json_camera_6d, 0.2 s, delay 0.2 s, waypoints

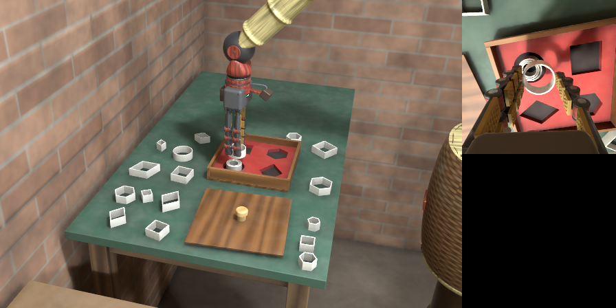R 17 -29 1495, -1 86 50, 37 -46 81, 49. Base. Camera 1601, 2 -87 -50
{"arm": {"position": [0.017, -0.029, 1.495], "rotation": [-0.930, -0.195, 0.312, 0.368, -0.463, 0.807], "gripper": 0.049}, "base": [0.000, 0.000, 0.000]}

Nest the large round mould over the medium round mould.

{"arm": {"position": [0.009, -0.018, 1.483], "rotation": [-0.930, -0.200, 0.310, 0.368, -0.454, 0.812], "gripper": 0.043}, "base": [0.000, 0.000, 0.000]}
